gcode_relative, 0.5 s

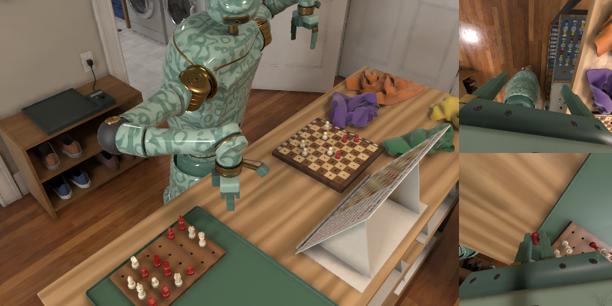R 392 -475 872, 0 -1 -100, 50 -87 0, 16. L 263 428 946, 0 0 -100, 89 -46 1, 110. Base. Camera 742 -1084 1630, -38 67 -64, 88 47 -3

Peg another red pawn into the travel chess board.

T1 G91 G1 X61.8 Y106.8 Z-1.1 A0.0 B0.0 C0.0 S0.3
